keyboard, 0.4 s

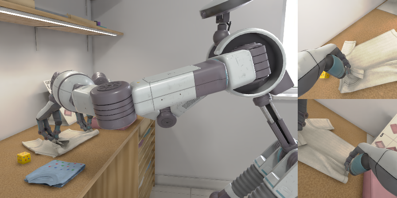R -319 387 1335, 20 98 -7, -92 22 33, 0, tips 22 61 150, 30 73 153, 6 59 151. L -421 366 1120, 21 98 -3, 96 -21 -16, 0, tips 21 -52 152, 29 -69 155, 6 -65 153. Base. Camera 428, 0 17 98, 100 0 0

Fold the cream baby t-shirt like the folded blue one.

R> d3 f8 s1 l1 L> d1 f15 l1
